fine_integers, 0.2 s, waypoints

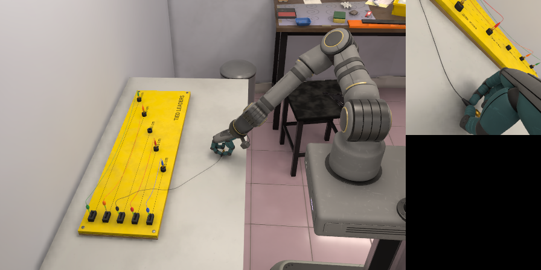R 435 -195 5, 0 -3 -100, 97 -23 0, 0, tips 15 31 90, 16 45 91, 5 36 57. Base. Camera 360 849 935, 10 -77 -63, -99 -10 -4
43454,-19480,488,24489,19278,-381,0,1473,3059,8995,1585,4534,9138,495,3634,5696,0,0,0

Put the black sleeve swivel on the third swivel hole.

43500,-19546,2669,24672,19074,-245,41,1477,3354,8881,1681,4301,8971,491,3628,5555,-5,-8,0
